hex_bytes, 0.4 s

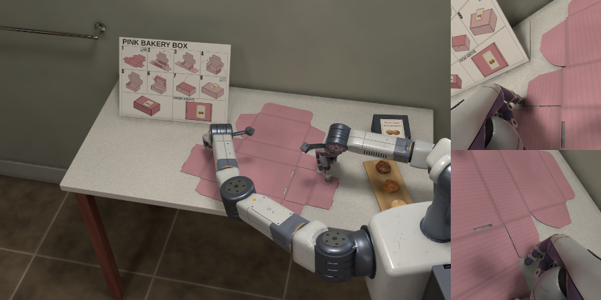R 255 1517 1346, 5 97 -23, -19 24 95, 34, tips 15 13 125, 15 81 125, 7 44 75, -10 40 66, -21 39 60. L -97 1526 1457, -3 100 -2, 22 -1 -97, 72, tips 15 12 123, 15 -106 124, 6 -44 74, -10 -40 66, -21 -39 60. Camera 1540, -4 72 69, 100 5 0

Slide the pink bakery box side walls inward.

8266F583B800800800A548008008008008008008008008008008008008008008007E89D17FA800800800403800800800800800800800800800800800800800800800
